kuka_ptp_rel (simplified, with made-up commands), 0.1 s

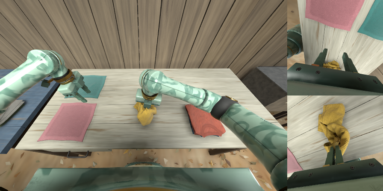R joints 62 16 -69 109 103 -131 -42, 407 -17 940, 11 6 -99, -16 -98 -8, 4. L joints 54 59 -44 110 119 -118 -7, 445 304 983, 4 -16 -99, 100 3 3, 50. Torso joints 352. Base. Head 0 52. Camera 136 0 1381, 61 0 -79, 0 -100 0

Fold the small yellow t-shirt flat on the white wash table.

R: PTP_REL {A1 -1.44, A2 0.29, A3 -0.92, A4 0.93, A5 -1.24, A6 0.59, A7 0.49}
R: GRIP(0.0)
L: PTP_REL {A1 0.03, A2 -0.01, A3 -0.02, A4 0.03, A5 0.01, A6 -0.02, A7 0.06}
